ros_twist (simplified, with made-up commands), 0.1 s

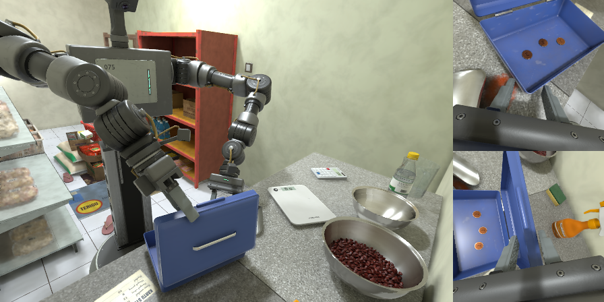R 765 -66 206, 50 38 -78, 86 -8 51, 35. L 632 109 37, 44 -53 -72, -77 -64 1, 48. Camera 1101 -234 507, -73 55 -40, 58 81 6

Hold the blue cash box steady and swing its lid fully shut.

right_twist: {linear: {x: -0.154, y: 0.015, z: -0.012}, angular: {x: 0.00, y: -0.21, z: -0.06}}
right_gripper: {position: 0.035}
left_twist: {linear: {x: 0.000, y: 0.001, z: 0.000}, angular: {x: 0.00, y: 0.00, z: 0.00}}
left_gripper: {position: 0.047}
